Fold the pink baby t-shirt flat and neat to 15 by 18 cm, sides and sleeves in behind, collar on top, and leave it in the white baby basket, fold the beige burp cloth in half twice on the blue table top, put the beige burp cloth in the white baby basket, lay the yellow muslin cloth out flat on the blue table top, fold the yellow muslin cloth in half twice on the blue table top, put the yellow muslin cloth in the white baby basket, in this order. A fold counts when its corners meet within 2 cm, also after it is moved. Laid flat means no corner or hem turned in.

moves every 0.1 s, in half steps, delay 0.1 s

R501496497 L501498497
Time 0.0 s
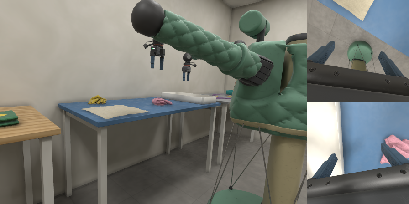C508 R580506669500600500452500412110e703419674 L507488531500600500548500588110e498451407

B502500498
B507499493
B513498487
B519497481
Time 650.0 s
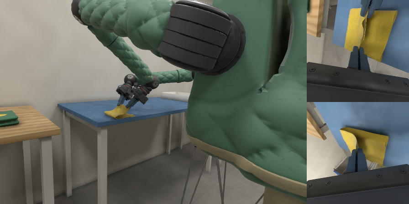C508 R451550518477572434554565553002e589493566 L466550503434571478554566553002e435436439

R514514511494500505500 L515516513495500504500
R513516509495500504500 L514514511495500504500
R510512506497500504500 L512510506495500504500
R509508505 L508508503
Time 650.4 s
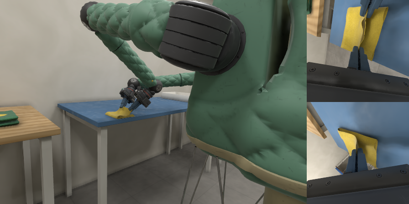C508 R454554521474568431551570550002e594498566 L469554506431568475551570550002e440439445

R504500500499500503500
hold
R499496498500500500500
hold
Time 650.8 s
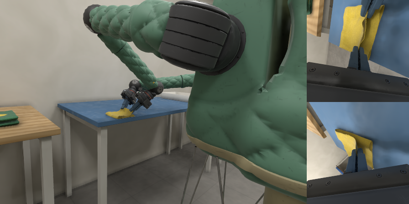C508 R455555522473567431550571549002e594498566 L470555507431567475551571550002e440440446

hold
hold
R500498496
R497496493 L496498495
hold
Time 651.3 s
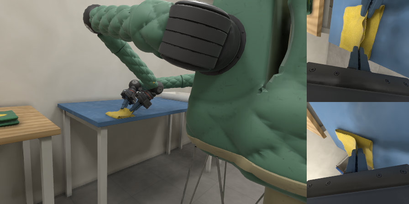C508 R454555521473567431550571549002e594499566 L469555507431567475551571550002e440440445

hold
L501496497
hold
R502498499e490504498 L501498497
R502502499e490504498 L502500499501500502500
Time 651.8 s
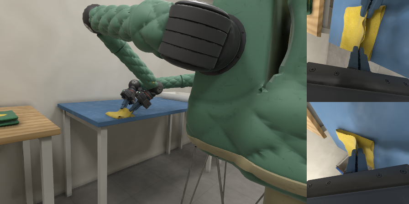C508 R454555521474567431550571549002e594498566 L469555506431567475551571550002e440440445

R502504499 L504504500499500503500
R504506500498500501500 L504506500
R505506502 L504508500498500501500
R504506500 L504506500
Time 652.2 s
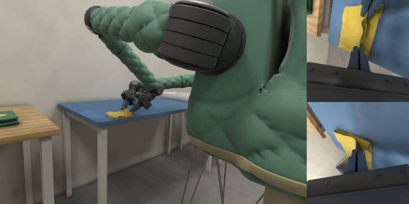C508 R455556522473566430550571549002e595499566 L470557507430566474550572549002e442442447

R504502498501500502500 L504504498
hold
hold
R497496495500500500506 L499494498500500500510
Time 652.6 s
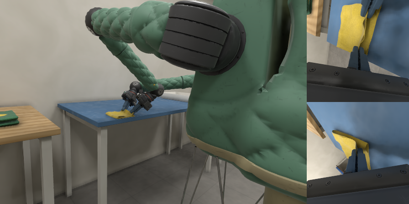C508 R456557522473566430550572549002e595500566 L470557507430566474550572549002e442442448

R496494495500500500510 L498494496
R497492495 L497492495
R497492495500500500511 L497492495501500502516
R497492495 L497492495
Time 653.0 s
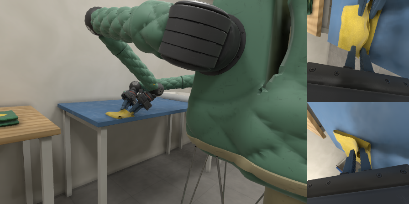C508 R455556522473566430550572549018e595499566 L470556507429566474549572549018e442441447

R497492495 L497494495500500500500
R501494497 L499494498
R504496500 L503496501
R507496506 L508496503
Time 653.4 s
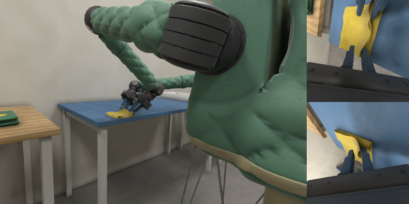C508 R455556522473566430550572549018e595499566 L469556507429566474549572549018e442441447

R510496506500500500503 L512496506500500500503
R511496508 L511496508
R511494508500500500505e500500500 L511496510500500500505
R513492509 L513494509
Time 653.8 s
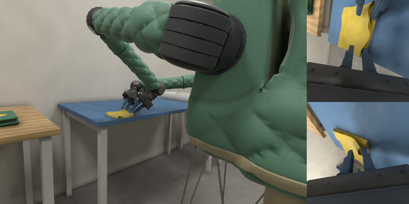C508 R457555524473566430550572548023e597499567 L472555509429566474549572549023e444442449

R514492511 L514492511
R511494510 L511492508
R510494506 L509494505
L505494502
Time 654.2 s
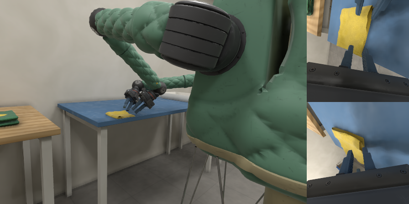C508 R460554526472566430550572548023e600498567 L474555511429566474549572549023e445442450

R501496497 L502496499
hold
hold
R503488501503502496500 L504488498505500497503
R504476505504502494497 L505478497513498494505
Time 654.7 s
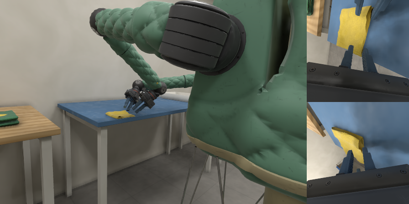C508 R460554527473566430550572549023e600497567 L475554512430566474549572549023e445441450

R505466506506504488500 L509468496520494491500
R505464506508506485500e486466502 L508464494526492490500
R504470503509508482500e483466501 L510470493528492489500
R503480501509510482497e480472501 L506478490528490489504
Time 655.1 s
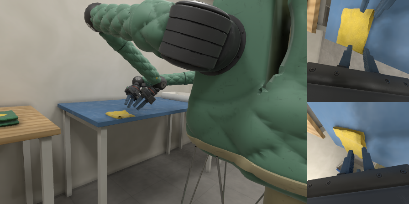C508 R461548528476572435558564550020e599490568 L476548511435574483552559562028e439436443

R499490498507510483500e475478499 L504484485529488491500
R499494494507512483500e475478499 L501488479531486492500
R498494492507514483500 L497490475531486492500
R498496492507514483500 L495492471531486490503
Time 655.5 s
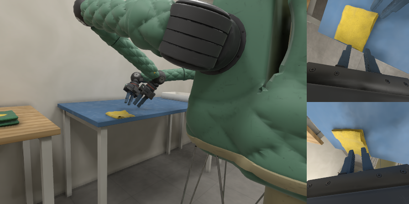C508 R461546528481578441570553547017e596483568 L477546508442581495548540578032e431435434

R496492491507514486500 L493490472531484490500e462502458
R498496490507516486496 L493492470531484490500e462506458
R498496490507516486500 L493492470529484491500
R497496488507516486495 L493494470529484491500
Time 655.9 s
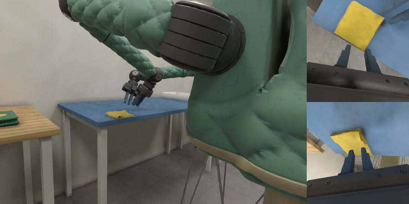C508 R460546527483583447581542540017e593478568 L476544502448585508541516590035e422434423

R497496488507518486500 L491496471529484491500
R497496488508518485500 L490494469528482489503
R497496488508518485500 L492494469528482489500
R494494487508520485500 L492496469528482489504
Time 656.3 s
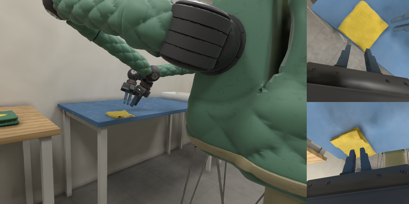C508 R459546524486587453590530531012e590473567 L474543496453586520528493596037e414437411

R496496487509522487503e468478493 L491496471527484487500
R495496485509524487497e470472492 L492498473528484484500
R497496484509524487500 L492498475528482484500
R495496485511522486493 L491500476526482485503
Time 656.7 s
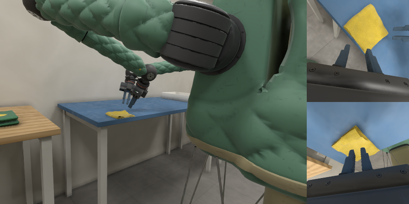C508 R458545521489592462597518514015e586466566 L471543490459584534512468594039e406444399

R496498487511522486500 L493502477526482485500e466540447
R497498484510522489500 L493504477526484485500e472542451
R498500481510522489500 L493506477525484483500
R498500481513522490500 L493508477525484482503
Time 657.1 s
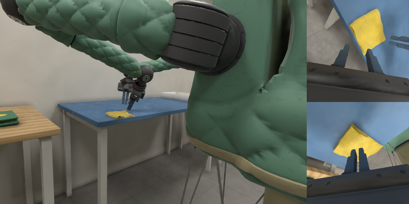C508 R457546518492596472600508498007e580459564 L470544485464581545495449586042e399452387

R497504479515524489500 L492510479525484482500
R496506478515524489503e454472482 L492510479525484482500
R497508475515526490503 L492510479526484481500
R499508474516528492493 L494512478526484481503e482560440
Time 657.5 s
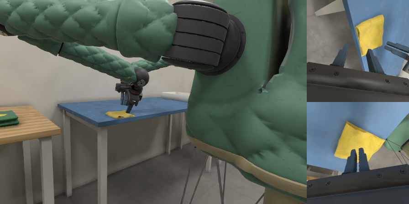C508 R456548514496599483598501479009e573452560 L468547480469576556476436573045e394465374

R499512474516528492500 L494514478524484480500
R501514475516526492500 L495514480522486481500
R502516477514524493500 L494514483520488482500
R502516481512522497500 L495512485518488482500
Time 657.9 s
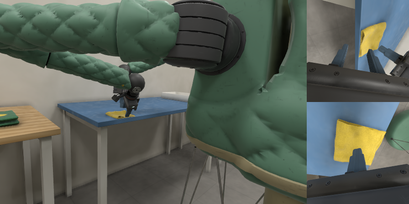C508 R456551509499600495593499462000e564446556 L466550476472571565461430560048e391477360

R502514486508516498500 L498508490514492487500
R504514489504512498500 L501506493509494491500
R506516493502508499500e480510494 L503502496
R505518497500506500500 L502498499502500499500
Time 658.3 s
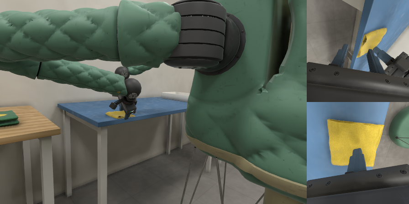C508 R456555506500600500587500451000e560445554 L465552474475568569451429551048e391483354

R504516498
R504516498500502500500
R504512498
R504510498
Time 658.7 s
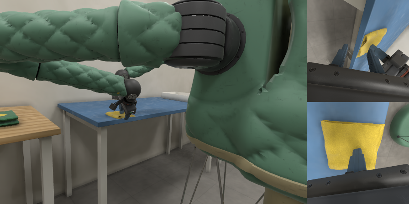C508 R456559506500600500586500449000e559447554 L465552474475567570451429551048e391483353

R504506500
R503504501
R503504501
hold
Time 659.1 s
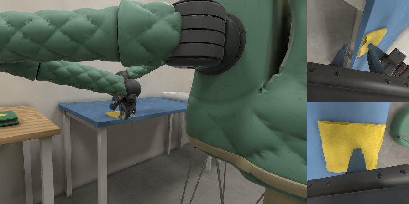C508 R456561506500600500586500449000e559449554 L465552474475567570451429551048e391483353

hold
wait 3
R504498500 L504498500
R505498502 L505498502
hold
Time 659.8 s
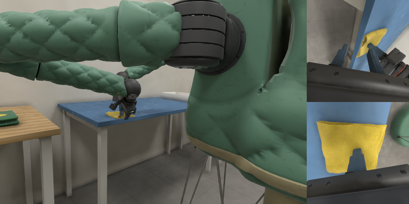C508 R457561506500600500586500449000e559449555 L465552474475567570451429551048e391484354

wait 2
R502500499
hold
R504500498
R507500497
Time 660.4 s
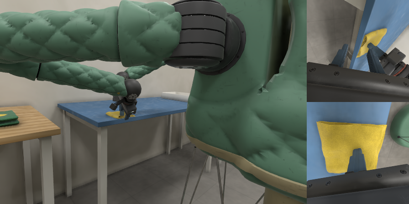C508 R457561506500600500586500449000e559449555 L466552474475567570451429551048e391484354

R510500493
R511500490
R513500490e495502498
R516500488
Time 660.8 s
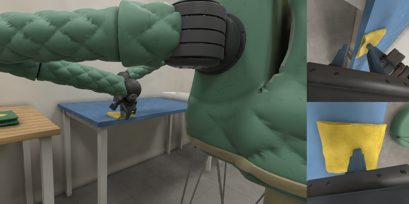C508 R459561504500600500586500449000e559448554 L466552475475567570451429551048e391484354

R515500486
R515500486
R514500487
R513500490
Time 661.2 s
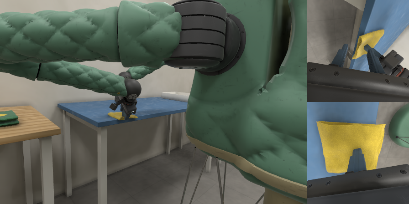C508 R461561501500600500586500449000e560447555 L466552474475567570451429551048e391484354

R509500491
R508500494
hold
hold
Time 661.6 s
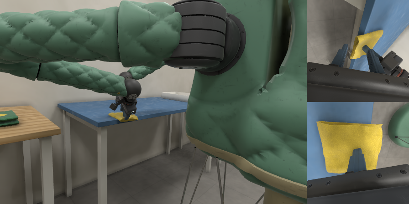C508 R462561500500600500586500449000e560447555 L466552474475567570451429551048e391484354

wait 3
R502498499
R504488498
R504478498500500500510
R505468497500502500507
R507464497501502502511e503486496
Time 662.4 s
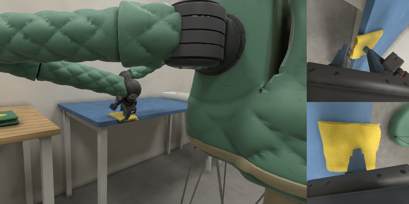C508 R463558500500600500586500449000e562445555 L466552475475567570451429551048e391484354

R509470496503500505500 Le499494503
R513480496504502509511
R519484498509504518500
R526486499512506525509
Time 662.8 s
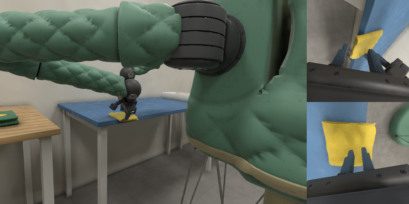C508 R465553499495600503585506448020e566440555 L466552474475567570451429551048e391483354

R530488499512506530500
R530488499513506532509e538490511
R528492498513506532500e535502512
R527494496513506532508e535518517 L502498499500498500503
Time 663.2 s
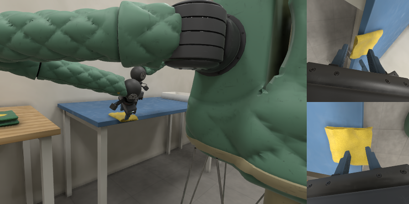C508 R471551499473595513579530446038e576437557 L466552475475567570451429551048e391482354

R525498497512506530500e531532518 L501500502
R521500497511504528507e526538518 L503500505500500500507
R520506495509504529500 L502502510
R520508495509504529506 L502502513500500500505
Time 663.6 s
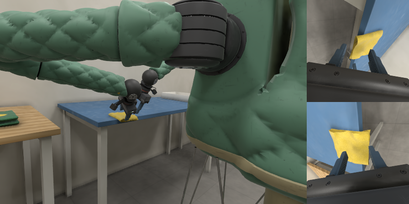C508 R476551498451584523566553447053e583445561 L465553476475567569450429551055e391483356

R520510495509504529500 L501504515
R518512496508504527505 L500506518500500500504
R513514496508502521500 L498508519
R510514498505502515503 L495510518501500502503
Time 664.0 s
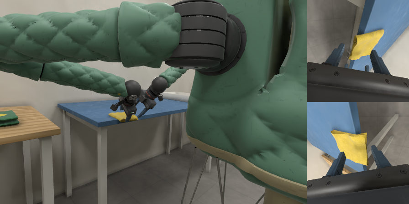C508 R479554497438573529554567448064e588459565 L465554479475568569450430551064e391484359

R505514497502500510500e499526503 L494512516
R500516500502500504503e495516503 L495514513500500500503
R494518505e491520500 L494516512
R491520509e491518500 L493520512
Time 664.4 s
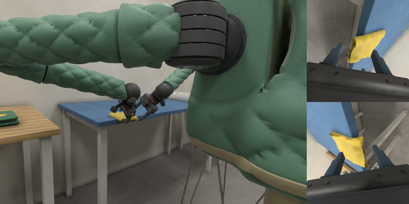C508 R479558498434568531549571450070e588463566 L463558483475567569451429551070e391486361

R490518511 L493520512
R488514512 L493516512
R488508512 L489508514
R487502515500500500503 L485500516
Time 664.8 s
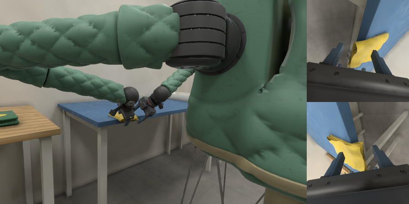C508 R476562501434568531550571449070e587465566 L461562486475567569451429551070e391488362

R484498518 L484498517e498490505
R483496519 L482498518
R485496514 L485498516
R488496512500500500496 L490496511
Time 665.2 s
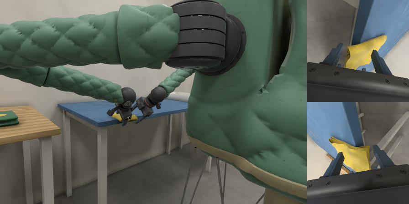C508 R473562505434569531550571449073e587465566 L457563490475567569451429551070e391487363

R494492507e495492498 L494492505
R498488501501500502491 L498488501500500500494
R499484498 L500484500
R500484500500500500495 L501482502500500500489
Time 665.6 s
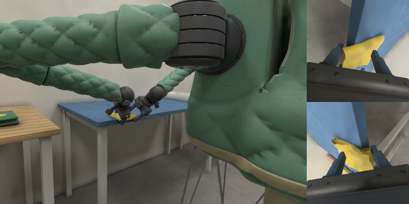C508 R471561506434568531549571450064e587463566 L456561491475567569450429551070e391486363

R500482500 L501482502
R502484499500500500494 L502484499500500500494
R503486496 L503484496
R505486496500500500497 L505484496500500500497
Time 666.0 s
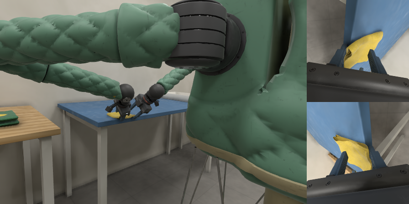C508 R471558506434568531549571449053e588461566 L456558491475568569450430551053e391484362

R505488496 L505488496
R504490498 L503492496
hold
L502496499
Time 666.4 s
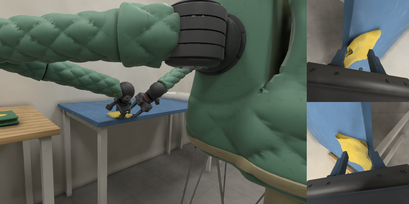C508 R472556506434568531549571449050e589460566 L456556491475568569450430551051e391483362

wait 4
R501498497
L501498497
R501496497 Le499496503
Re492498497
hold
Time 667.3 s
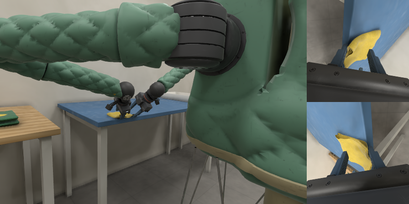C508 R472556505434568531549571449050e589460565 L456556491475568569450430551051e391482362

hold
hold
hold
L502496499501500502493
L503500496
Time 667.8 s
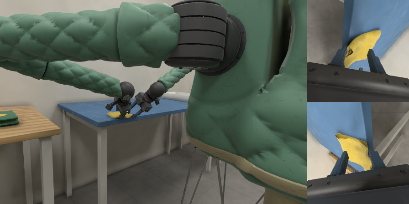C508 R472556505434568531549571449050e588459565 L456556491475568569450429551051e391482362

L505502496500500500487
L505502496
L506502495500500500493
L506502495
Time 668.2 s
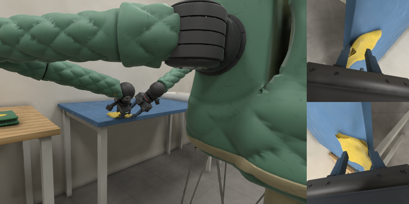C508 R472556505434568531549571449050e588459565 L457557490475567569450429551031e391483362

L505502496500500500493
L505502496
L505504496502500499494
L505504496
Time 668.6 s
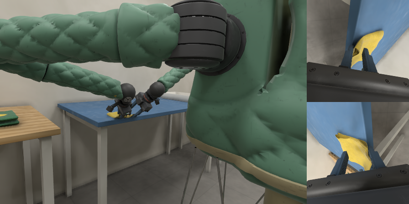C508 R472556505434568531549571449050e588459565 L458558489475567570450429550018e391484362

L505502496500500500493
L506502495
L506504495500500500495
L506504495500500500495
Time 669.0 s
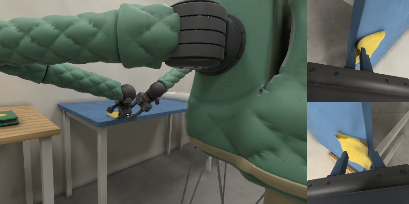C508 R472556505434568531549571449050e588459565 L459559488475567570450429550004e391486362

R500498500500500500497 L505502496
L505502496
R498496501
R496494502500500500493 L502502499500500500490
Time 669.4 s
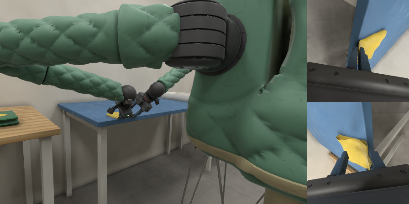C508 R471556506434568531550571449047e588459565 L459560488475567570451429550005e391486362

R497494504500500500493
R499496503
R499496503
hold
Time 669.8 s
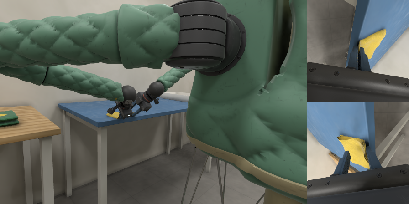C508 R471555506434568531550571449040e588459565 L459560488474566570451428549004e391486362

hold
hold
R503498496500500500494 L502500499
R505502496500500500488 L502498499
R505502496 L500496500
